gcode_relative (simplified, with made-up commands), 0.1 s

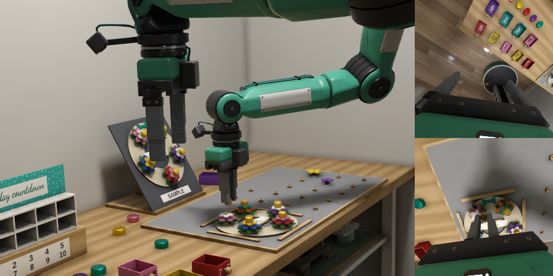R 481 -206 73, 0 0 -100, -42 -91 1, 16. L 467 363 310, 0 0 -100, 0 -100 0, 110. Base. Camera 236 1246 483, 19 -96 -18, -98 -19 -4

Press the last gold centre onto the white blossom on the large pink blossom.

T1 G91 G1 X0.7 Y6.2 Z-1.3 A0.0 B0.0 C0.0 S0.0
